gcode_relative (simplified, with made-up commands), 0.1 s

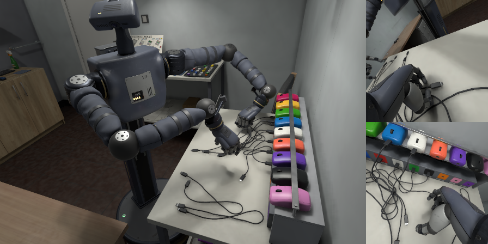R 463 164 92, -31 19 -93, 93 27 -25, 50, tips 15 2 124, 15 91 125, 6 43 74, -10 40 66, -21 39 59. L 348 437 14, -2 -3 -100, 40 91 -3, 7, tips 17 -31 107, 18 -63 108, 6 -43 74, -10 -40 66, -22 -40 59. Base. Camera 947 -410 672, -69 51 -51, 63 77 -8

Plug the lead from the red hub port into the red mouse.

T1 G91 G1 X0.0 Y0.0 Z0.0 A0.0 B0.0 C0.0 S49.9
T2 G91 G1 X0.1 Y0.3 Z-3.0 A0.0 B0.0 C0.0 S7.4
